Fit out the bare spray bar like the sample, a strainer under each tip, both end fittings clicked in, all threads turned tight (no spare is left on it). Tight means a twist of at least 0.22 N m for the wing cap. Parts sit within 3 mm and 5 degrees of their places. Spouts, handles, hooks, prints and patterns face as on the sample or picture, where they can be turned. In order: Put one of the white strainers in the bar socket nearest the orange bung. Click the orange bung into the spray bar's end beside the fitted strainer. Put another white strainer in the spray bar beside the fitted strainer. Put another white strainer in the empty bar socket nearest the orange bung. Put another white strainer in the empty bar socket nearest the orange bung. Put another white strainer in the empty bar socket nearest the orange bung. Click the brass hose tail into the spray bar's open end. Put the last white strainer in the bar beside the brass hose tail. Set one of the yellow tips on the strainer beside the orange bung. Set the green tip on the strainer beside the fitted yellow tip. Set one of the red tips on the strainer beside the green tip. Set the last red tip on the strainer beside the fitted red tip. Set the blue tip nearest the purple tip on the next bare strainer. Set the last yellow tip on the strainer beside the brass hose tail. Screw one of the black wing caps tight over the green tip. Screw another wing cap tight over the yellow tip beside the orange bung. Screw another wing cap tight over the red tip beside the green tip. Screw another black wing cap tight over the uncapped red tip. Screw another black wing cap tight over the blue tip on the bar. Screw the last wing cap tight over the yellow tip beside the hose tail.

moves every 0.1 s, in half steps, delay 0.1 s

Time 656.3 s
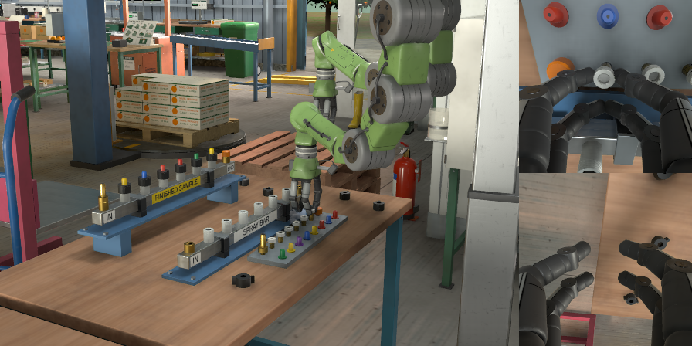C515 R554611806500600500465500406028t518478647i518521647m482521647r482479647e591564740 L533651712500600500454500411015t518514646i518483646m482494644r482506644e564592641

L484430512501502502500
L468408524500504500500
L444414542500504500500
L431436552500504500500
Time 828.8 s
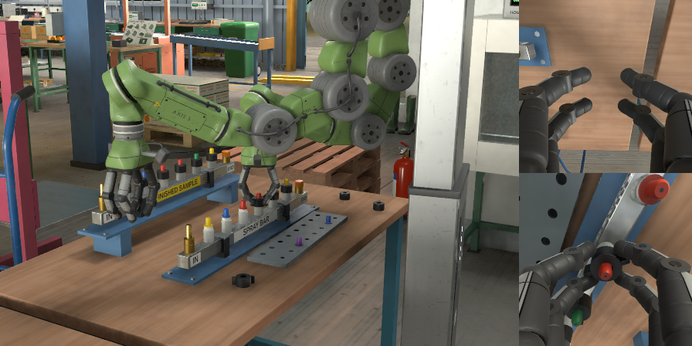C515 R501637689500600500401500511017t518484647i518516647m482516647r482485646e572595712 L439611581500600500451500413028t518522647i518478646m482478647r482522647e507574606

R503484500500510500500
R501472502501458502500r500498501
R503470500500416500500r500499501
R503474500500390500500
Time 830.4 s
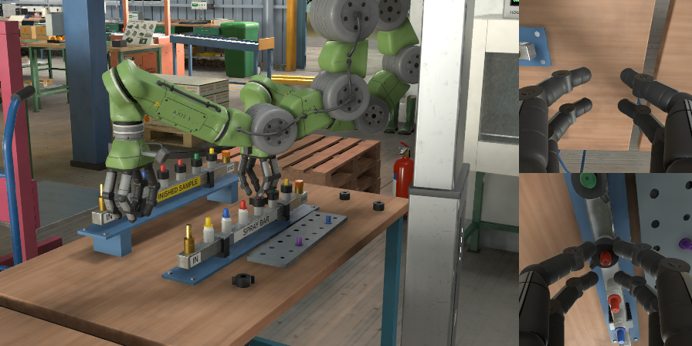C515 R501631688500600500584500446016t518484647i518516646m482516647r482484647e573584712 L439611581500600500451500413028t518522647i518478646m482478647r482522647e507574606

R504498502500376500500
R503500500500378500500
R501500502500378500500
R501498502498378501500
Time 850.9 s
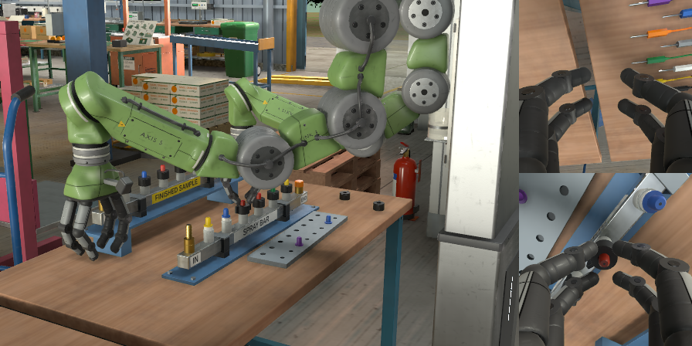C515 R491630671500600500404500472014t519485646i518515646m482515646r482485646e564585649 L433611532500600500437500423028t518522647i518478646m482478647r482522647e504574546

R504500501501378499500
R503498500501378499500
R501498501500378500500r500499500
R503500500500378500500
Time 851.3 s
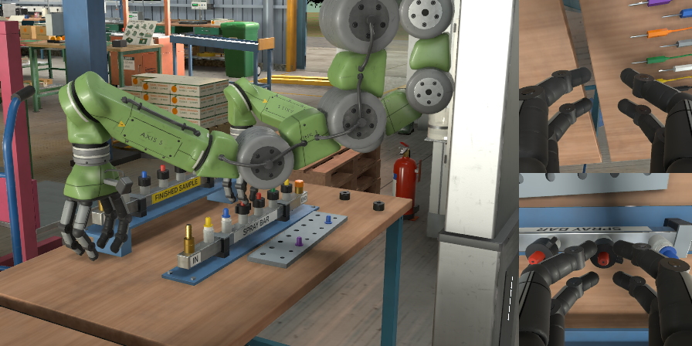C515 R491630671500600500461500408015t519484647i518515647m482515646r482485647e564582649 L433611532500600500437500423028t518522647i518478646m482478647r482522647e504574546

R503498500500378500500
R503498500500378500500
R501498501500378500500
R501498501500380500500
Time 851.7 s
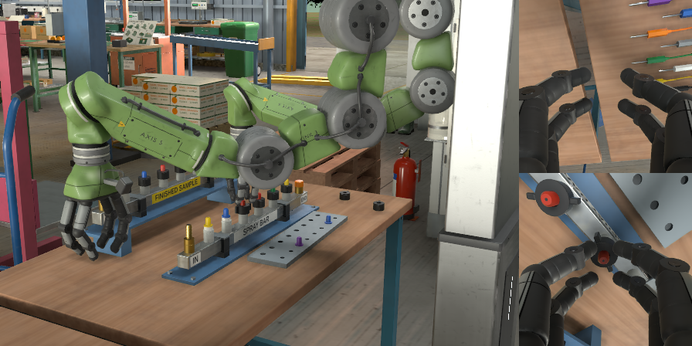C515 R491630671500600500547500412015t519484647i518515647m482515646r482484647e564580648 L433611532500600500437500423028t518522647i518478646m482478647r482522647e504574546

R504500501501378501500
R503500500501378501500
R503498500500378500500
R503498500500380500500
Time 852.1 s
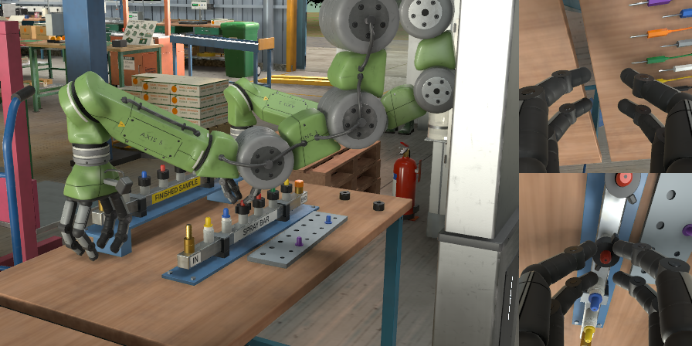C515 R491630671500600500598500480015t519484647i518515647m482515646r482484647e565577648 L433611532500600500437500423028t518522647i518478646m482478647r482522647e504574546

R504498501500382500500
R503500503500396500500
R501504501500416500500
R503520500500452500500
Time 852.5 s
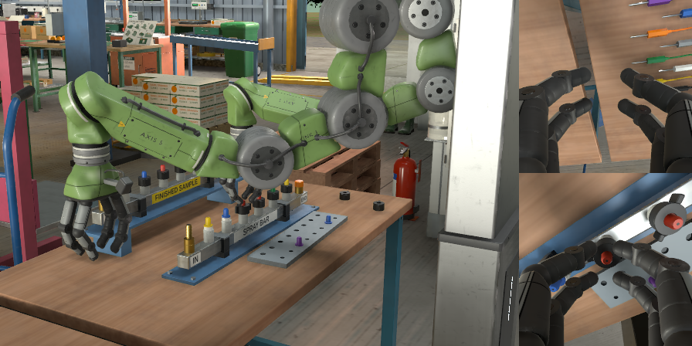C515 R491631671500600500579500561015t519484647i518515647m482515646r482484647e565573648 L433611532500600500437500423028t518522647i518478646m482478647r482522647e504574546

R503536500500488500500
R501530501501522501500
R503516500500550503500
R504506498499580501500
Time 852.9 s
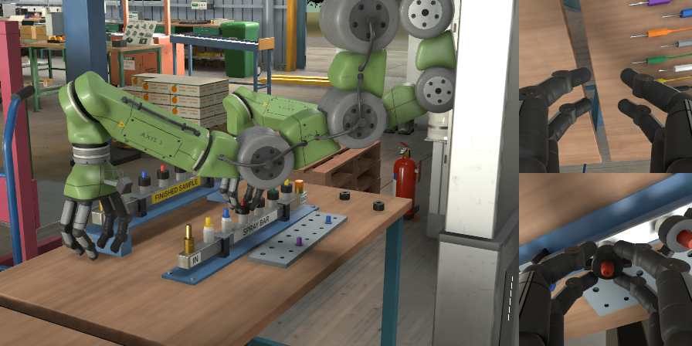C515 R491636672500600501581499558016t519485647i518516647m482516646r482484647e565575648 L433611532500600500437500423028t518522647i518478646m482478647r482522647e504574546

R504502498499604501500
R503498500500616500500
R503498500500618500500
R501498499500618500500
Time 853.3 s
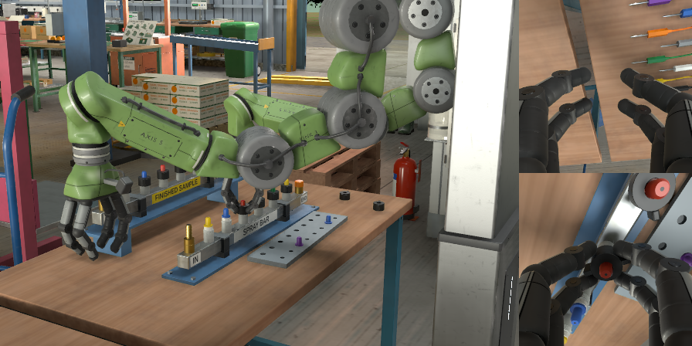C515 R492637672500600500597500477015t519485647i518516647m482516646r482484647e565579648 L433611532500600500437500423028t518522647i518478646m482478647r482522647e504574546

R501498499500620500500
R501498499499618501500i500501500
R503500500499618501500
R503498500500618500500
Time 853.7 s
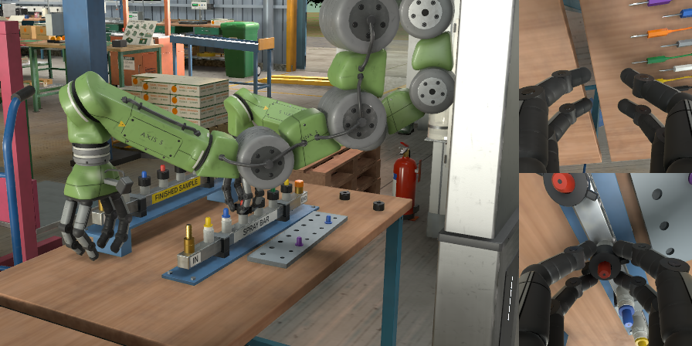C515 R492637671500600500555500417015t519484647i518515646m482516646r482484647e565581648 L433611532500600500437500423028t518522647i518478646m482478647r482522647e504574546

R501498499500618500500t499500499
R501498499500618500500
R501500501499618501500
R501500501499618501500
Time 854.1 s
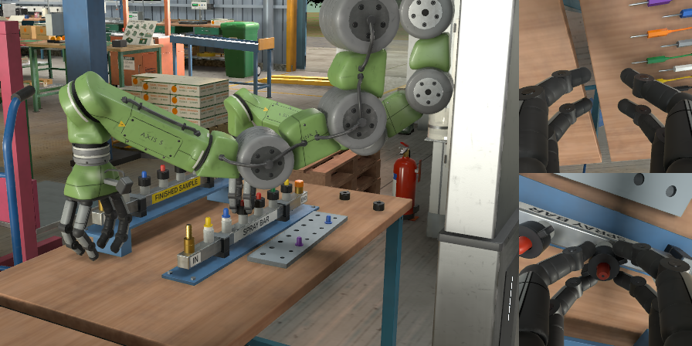C515 R492637671500600500463500407016t518483647i518515646m482516646r482484647e565585648 L433611532500600500437500423028t518522647i518478646m482478647r482522647e504574546

R503498500500618500500i500502501
R503498500500618500500r500501500
R503500500500618500500i500501500
R503500500499620501500t501501500
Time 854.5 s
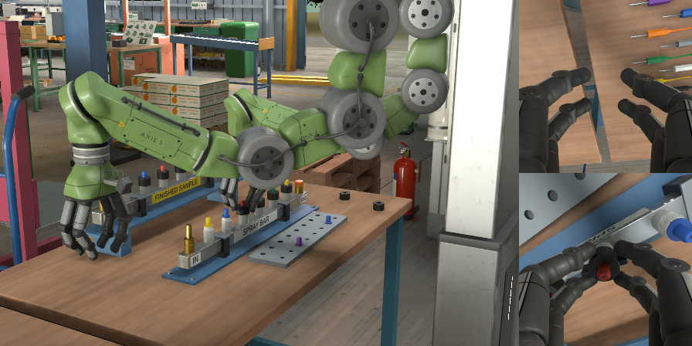C515 R491637671500600500410500457017t518483646i518517647m482516646r482484647e564587648 L433611532500600500437500423028t518522647i518478646m482478647r482522647e504574546

R503498500499618501500i500499500
R504498498500618500500
R501500499500614500500
R501498499500594500500
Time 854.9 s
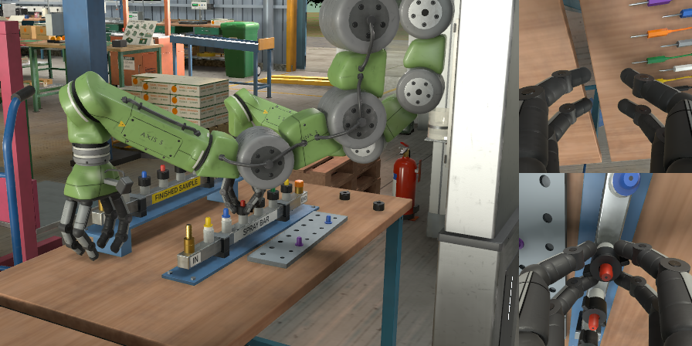C515 R492637671500600500408500540016t519484646i518516647m482516646r482485647e564589649 L433611532500600500437500423028t518522647i518478646m482478647r482522647e504574546

R503496500500564500500
R501484499500510500500r500499500
R501472499500458500500
R503468500500416500500
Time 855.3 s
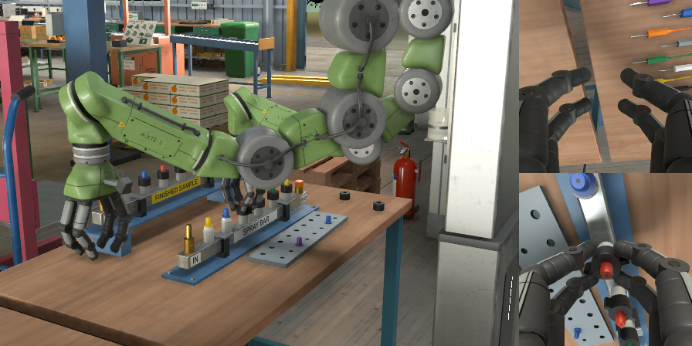C515 R491634671500600500420500560016t519484646i518516647m482516647r482484647e563589649 L433611532500600500437500423028t518522647i518478646m482478647r482522647e504574546

R503474500500390500500
R504484501500380500500
R501494501500378500500
R501500501500378500500
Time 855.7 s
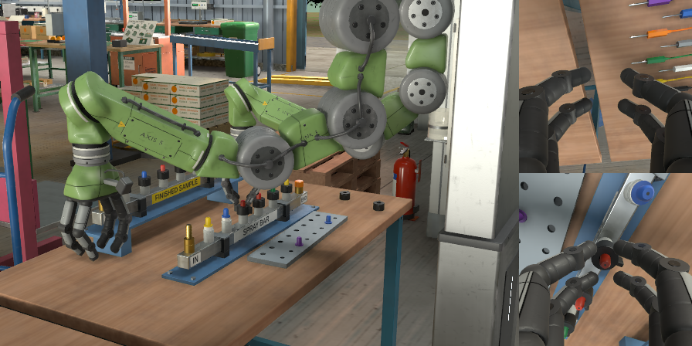C515 R492630671500600500400500492016t519484646i518516647m482516646r482484647e563586649 L433611532500600500437500423028t518522647i518478646m482478647r482522647e504574546

R501500501500378500500
R504498501500378500500
R503498500500378500500
R503498500500378500500
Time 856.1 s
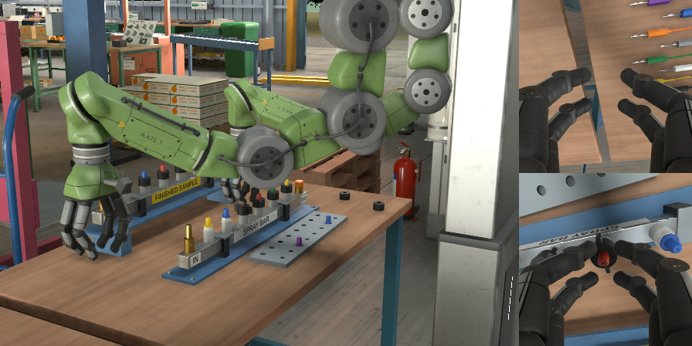C515 R492630671500600500443500418016t519484646i518516647m482516646r482484647e564584649 L433611532500600500437500423028t518522647i518478646m482478647r482522647e504574546

R501498501501378501500
R503500500500378500500
R503500500501378499500
R501498501500378500500
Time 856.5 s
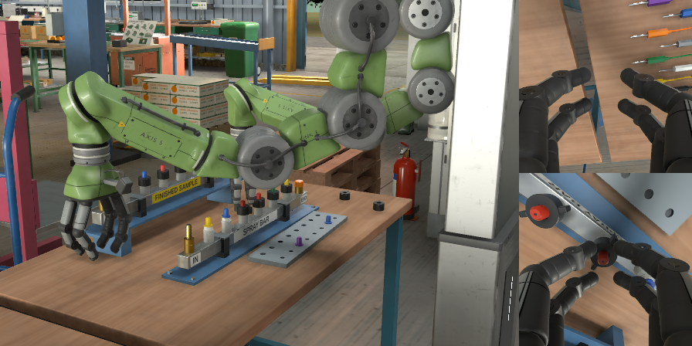C515 R491630671500600500528500404016t519484646i518516647m482516646r482484647e564581649 L433611532500600500437500423028t518522647i518478646m482478647r482522647e504574546

R501498501500378500500
R504498501501378501500
R504498501501378501500
R503498500500378500500
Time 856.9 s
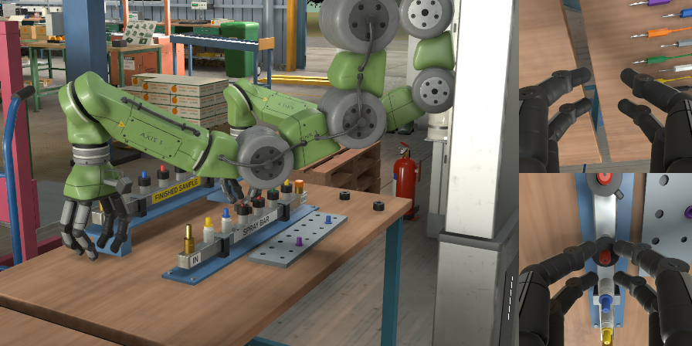C515 R492631671500600500592500461016t519484646i518516647m482516646r482484647e565578648 L433611532500600500437500423028t518522647i518478646m482478647r482522647e504574546

R503500500500378500500
R503500500500376500500
R501498501500380500500
R501500501500396500500
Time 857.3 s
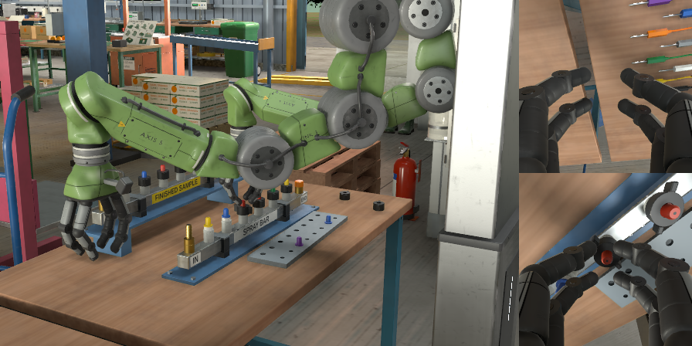C515 R491630671500600500583500556016t519484646i518516647m482516646r482484647e565574648 L433611532500600500437500423028t518522647i518478646m482478647r482522647e504574546

R503504500500418500500
R503520500500454500500
R504534501
R504528501
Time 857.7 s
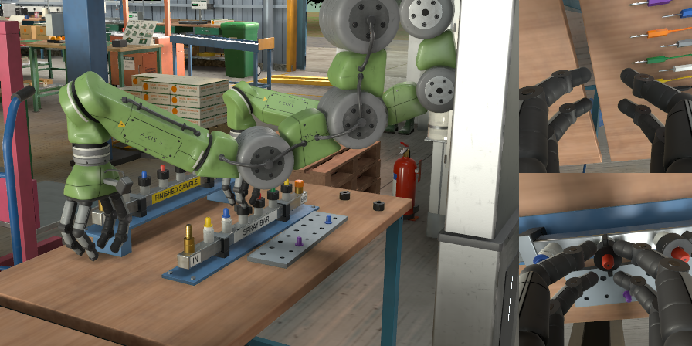C515 R491633671501600500556499583016t519484646i518516647m482516646r482484647e565573648 L433611532500600500437500423028t518522647i518478646m482478647r482522647e504574546

R503510500
hold
Ri500500499
R503500500499502501500t500502500i500499499m500501500r500503500
R503502500499522501500t500504500i500499500r500505500
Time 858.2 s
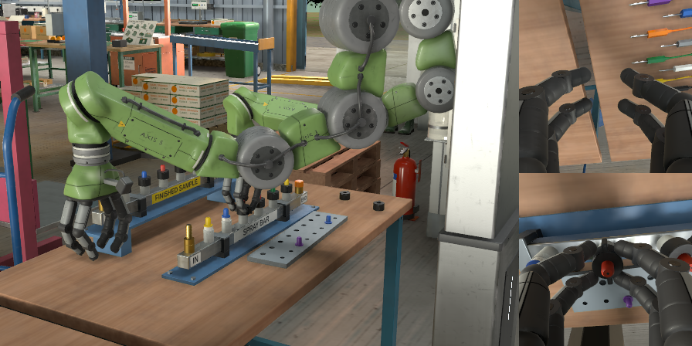C515 R492636671501600500556500583016t519484646i518516647m482516646r482484647e565575648 L433611532500600500437500423028t518522647i518478646m482478647r482522647e504574546

R503504500500546500500t500504500i500499500r500505500
R503504500500576500500t500504500i500501500r500505500
R503502500500598500500t499500500r500505500
R503502500500608500500t500501499i500497499m500497499r500503499
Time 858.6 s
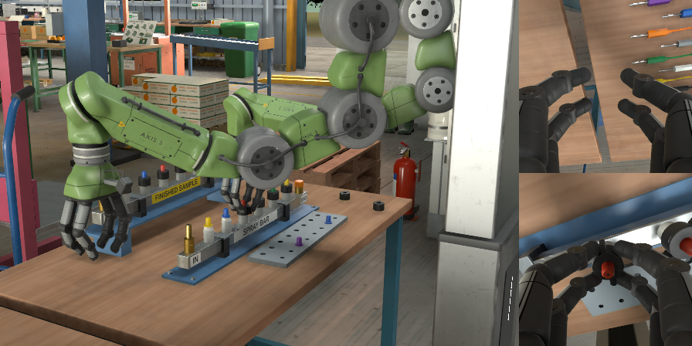C515 R491636671500600500584500554013t519488647i518517647m482518647r482489647e565577648 L433611532500600500437500423028t518522647i518478646m482478647r482522647e504574546

R503502500500610500500t500506498i500489497m500491497r500508496
R504500498500610500500t500511495i500484494m500484494r500513493
R504500498500610500500t500512495i500483493m500483494r500515493
R503500500499610501500m500487495r500513494
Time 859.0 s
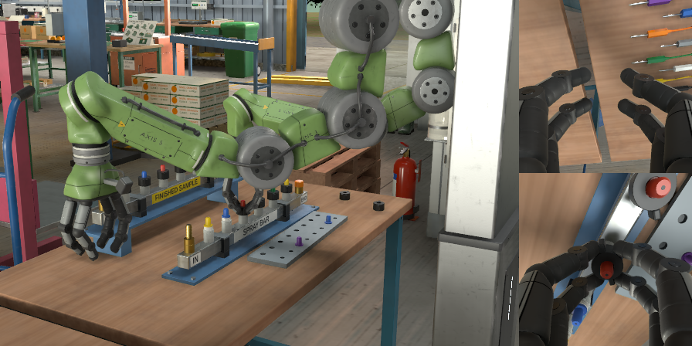C515 R491637672500600500597500477010t519489646i518515646m482513645r482492645e565580648 L433611532500600500437500423028t518522647i518478646m482478647r482522647e504574546

R501498499499610501500m500490496
R503498497500610500500
R503498497500612500500
R503498497499610501500
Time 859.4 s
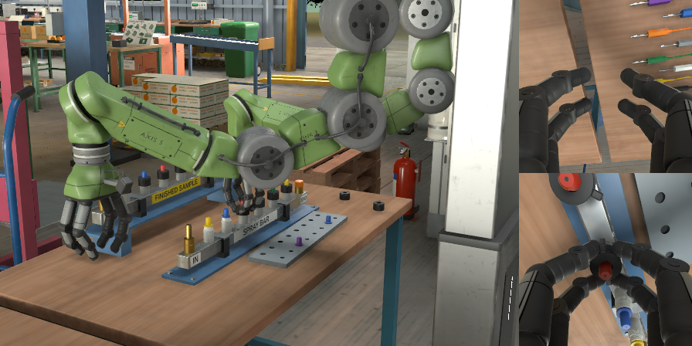C515 R491637672500600501560500420009t520489646i518514646m482512645r482492645e565582648 L433611532500600500437500423028t518522647i518478646m482478647r482522647e504574546

R503498497499610501500
R503498497499610501500
R503498497499612501500
R503498497499610501500
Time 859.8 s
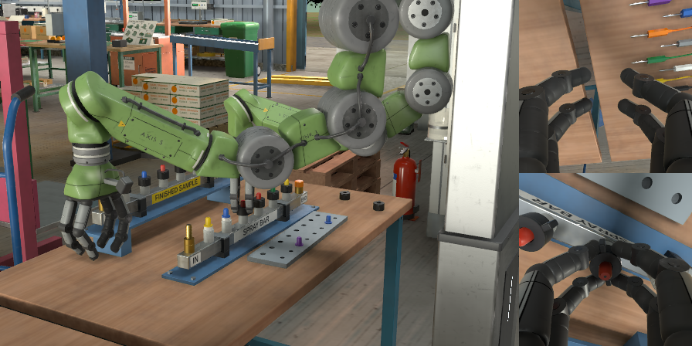C515 R492637672500600501484501401009t519489646i518514646m482512645r482492645e565585648 L433611532500600500437500423028t518522647i518478646m482478647r482522647e504574546

R501498496499608501500
R501498496499588501500
R501498496500566500500
R501498496500554500500
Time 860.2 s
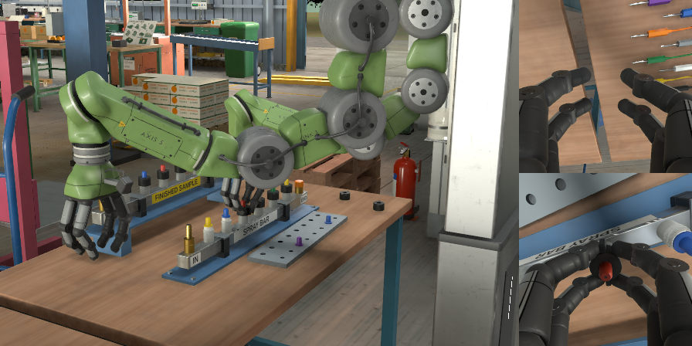C515 R492637672500600500422500438009t519489646i518514645m482512645r482492645e565587649 L433611532500600500437500423028t518522647i518478646m482478647r482522647e504574546

R501496496499548501500
R501496496499546501500
R500498494499546501500
R500498494500548500500
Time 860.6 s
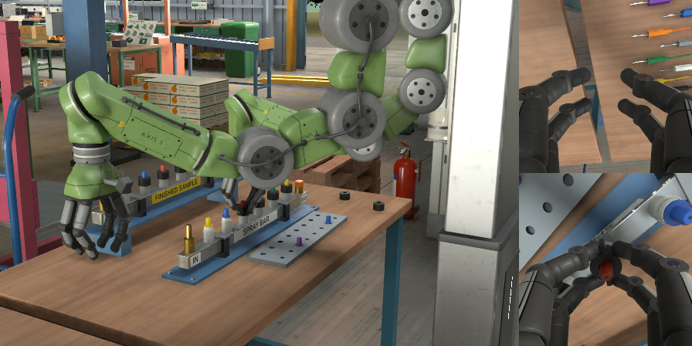C515 R492637672500600500403500474009t519489646i518514645m482513645r482492645e564588649 L433611532500600500437500423028t518522647i518478646m482478647r482522647e504574546

R500496494500548500500
R500496494499546501500
R500496494499548501500i500487495r500510496
R500496494500548500500
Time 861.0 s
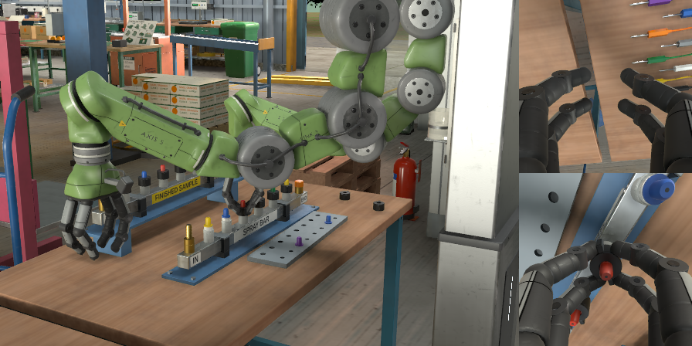C515 R492637672500600500400500503010t519487647i518513645m482515646r482493645e564589649 L433610532500600500437500423028t518522647i518478646m482478647r482522647e504574546

R500496494501546501500
R500498494500538503500i500488496m500486495r500507496
R500498494499528501500
R501498499500490500500
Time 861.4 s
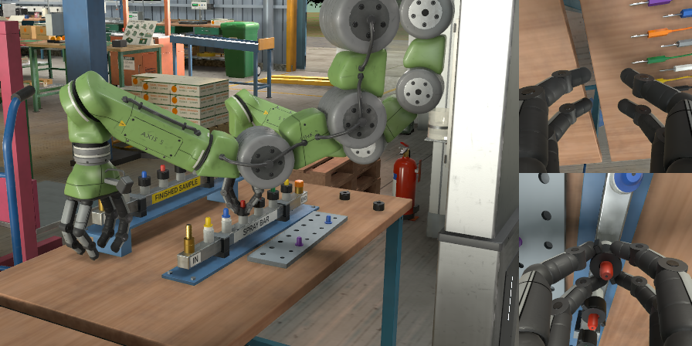C515 R492637672500600501405500532011t518485647i518512645m482517646r482495645e564589649 L433610532500600500437500423028t518522647i518478646m482478647r482522647e504574546

Rt500516493i500489495m500484494
hold
hold
hold
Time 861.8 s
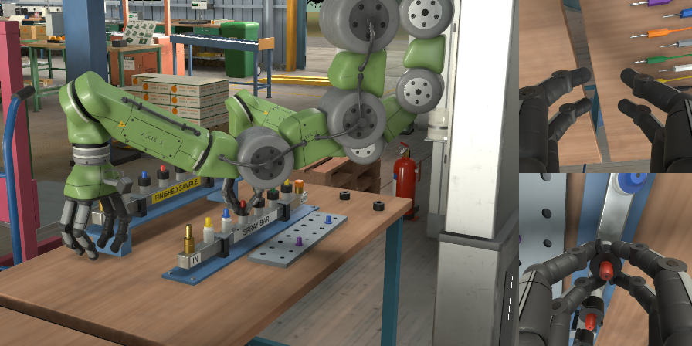C515 R492637672500600501403500526010t518487647i518513646m482515646r482494645e564589649 L433611532500600500437500423028t518522647i518478646m482478647r482522647e504574546

Rt500507497i500494498m500493498r500504498
R501496499t500499500i500499500m500499500r500500501
R501494499499502501500i500501500m500501500r500499500
R501492499t500499500i500502500m500501500r500498500
R501480499t500499500i500502500m500502500r500498500
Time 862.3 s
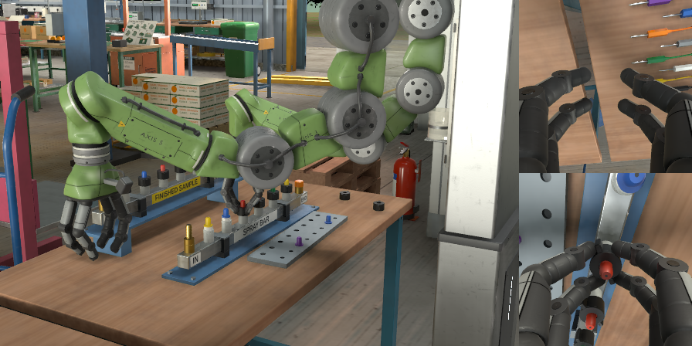C515 R492637672500600500404500526014t518484647i518514646m482517646r482493646e564589649 L433611532500600500437500423028t518522647i518478646m482478647r482522647e504574546

R504464501500498500500t500498500i500503500m500502500r500497500
R519450524500478500500t500492500i500509500m500509500r500485500
R535448553500456500500i500509500m500508500r500484500
R554468582501434499500i500506500m500505500r500488500
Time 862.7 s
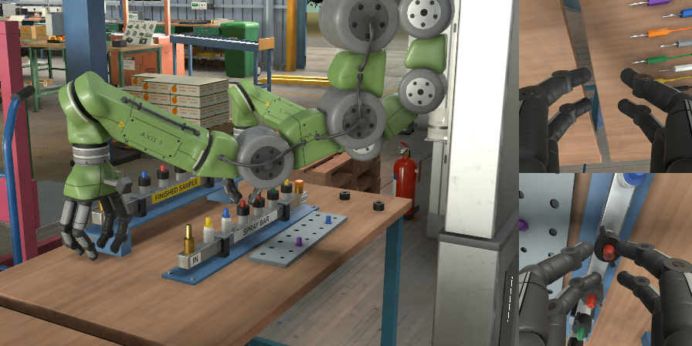C515 R495628677499600500401499512029t518477647i518522646m482524647r482481646e565586650 L433611532500600500437500423028t518522647i518478646m482478647r482522647e504574546

R564488600501420499500m500501500
R569500607500412497500m500499500r500499500
R572500607501410499500
R577500602501410499500
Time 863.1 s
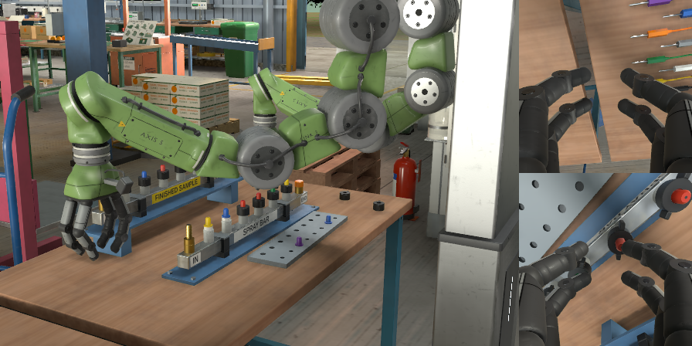C515 R507627696500600500408500460033t518476647i518524646m482525647r482476646e569584654 L433611532500600500437500423028t518522647i518478646m482478647r482522647e504574546

R581500597501410499500
R587502591501410499500
R592508586503412500500
R599522581503410500500
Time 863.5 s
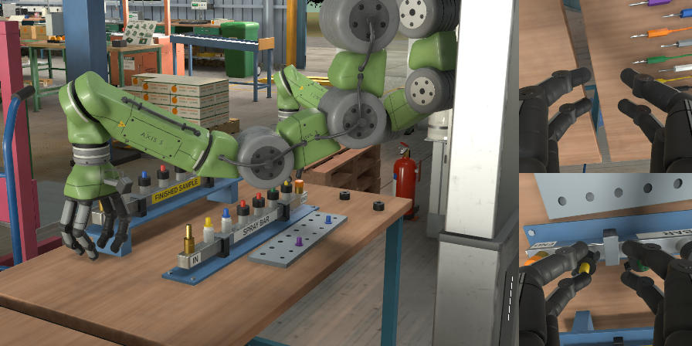C515 R524627716500600499451499413033t518476647i518524646m482524647r482476646e574581659 L433611532500600500437500423028t518522647i518478646m482478647r482522647e504574546

R602532576501410499500
R608538567501412499500
R612540560503412500500
R614540551503412500500e530494506
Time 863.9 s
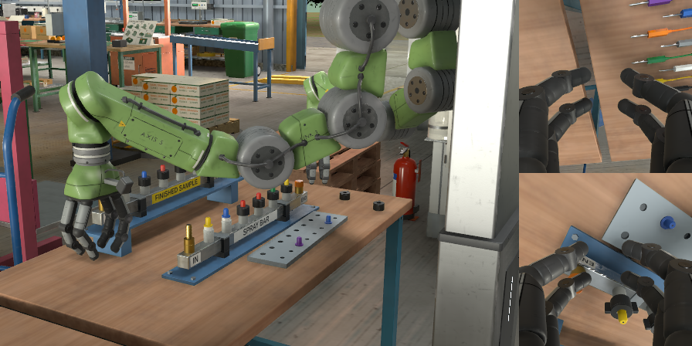C515 R546634731500600499513499401033t518476647i518524646m482524647r482476646e580580663 L433611532500600500437500423028t518522647i518478646m482478647r482522647e504574546

R617540546501412499500
R620540540503412497500
R620542531504412498500
R614538520503416500500
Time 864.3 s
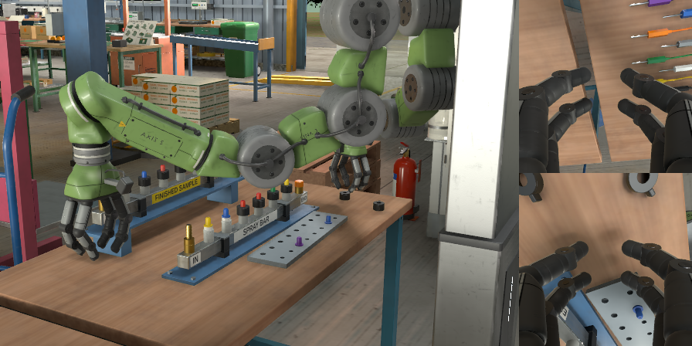C515 R570643740500600499570500428033t518476647i518524646m482524647r482476646e587579665 L433611532500600500437500423028t518522647i518478646m482478647r482522647e504574546

R605534512501426499500
R578524505501446499500
R548514502501466499500
R523506500501482499500
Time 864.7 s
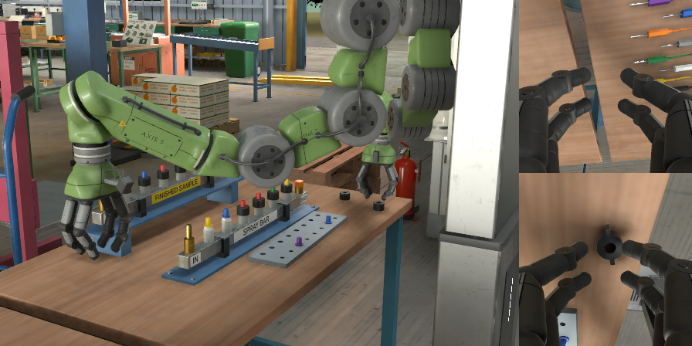C515 R589649742499600500595500467033t518476647i518524646m482524647r482476646e592579665 L433610532500600500437500423028t518522647i518478646m482478647r482522647e504574546

hold
R501498499
hold
hold
hold
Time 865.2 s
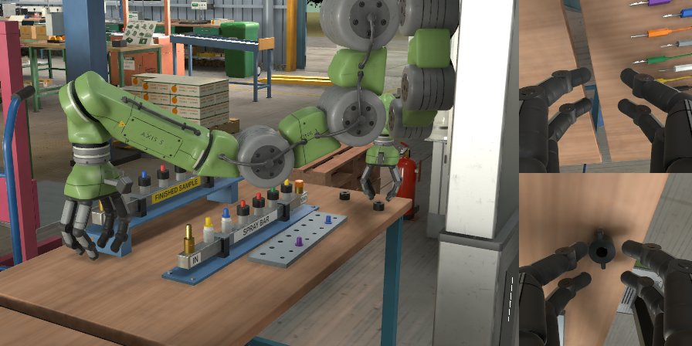C515 R591649742500600500596500472033t518476647i518524646m482524647r482476646e593579665 L433611532500600500437500423028t518522647i518478646m482478647r482522647e504574546

R497516503t500506499i500496500m500495500r500504500e499518504
R493532507500498500500e497522511
R496534507t500506500i500496500m500495500r500504500e499512510
R500524503t500505500i500496500m500495500r500504500
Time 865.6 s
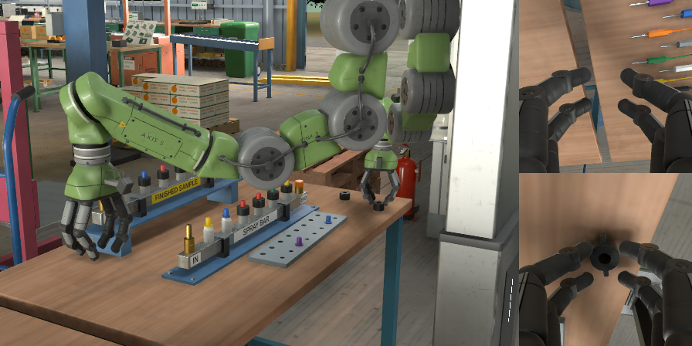C515 R590654743500600500596500473025t518481646i518521646m482520647r482479646e593582666 L433611532500600500437500422028t518522647i518478646m482478647r482522647e504575546

R501514499t500505500i500496500m500495500r500504500
Rt500505500i500496500m500495500r500504500
Rt500505500i500496500m500495500r500504500
Rt500505500i500496500m500495500r500504500
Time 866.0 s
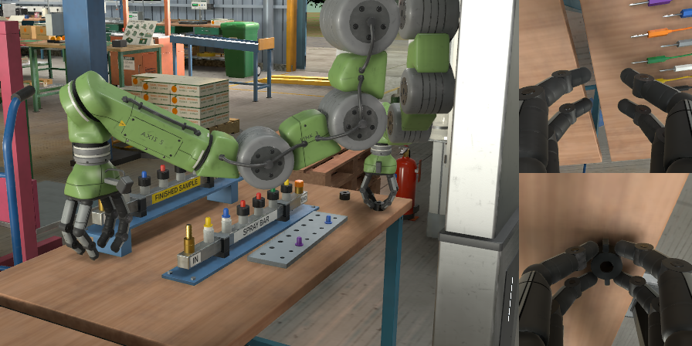C515 R590656743500600500596500473015t518486647i518517646m482515647r482483646e592582667 L433610532500600500437500423028t518522647i518478646m482478647r482522647e504575546

R501500499t500499500i500496500m500500499r500504500
Ri500498500m500501499r500504500
Ri500501500r500504500
R501502499t500505499i500496499m500495499r500503499
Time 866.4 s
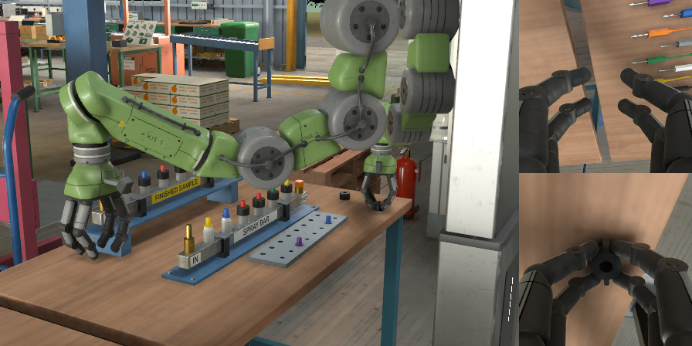C515 R590656743500600500596500473013t518486647i518515647m482516646r482487647e592582667 L433611532500600500437500423028t518522647i518478646m482478647r482522647e504575546

Rt500510497i500489496m500488496r500509496
Rt500513495i500483493m500482493r500514493
R501500499i500484493m500483493r500514493
hold
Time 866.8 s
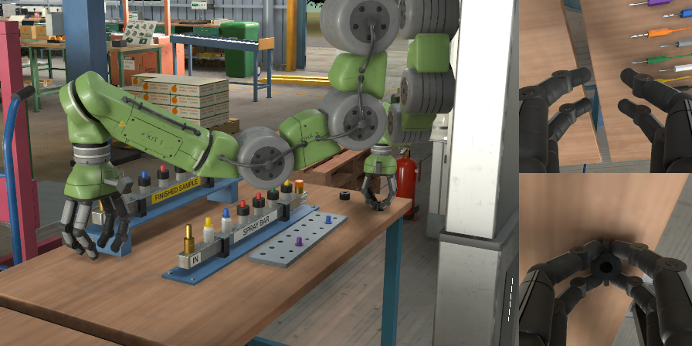C515 R590657743500600500596500473006t519490646i518512646m482512646r482489645e592582667 L433610532500600500437500423028t518522647i518478646m482478647r482522647e504575546

R501496499
R501494499
R499486499
R494474500500498500500
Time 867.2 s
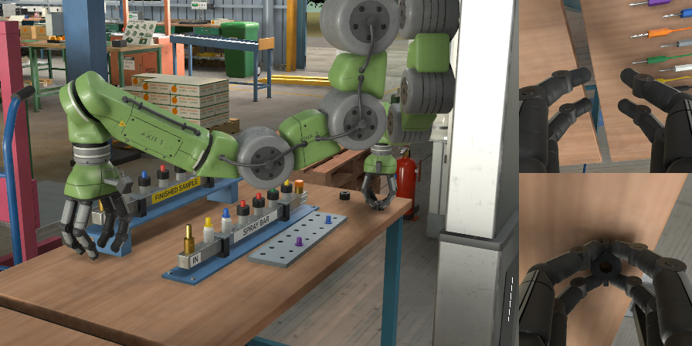C515 R590656743500600500596500473006t519490646i518512646m482511646r482490645e592582667 L433610532500600500437500423028t518522647i518478646m482478647r482522647e504575546

R472464498500492500500
R436458494500484500500
R406452488500478500500
R389448483500474500500
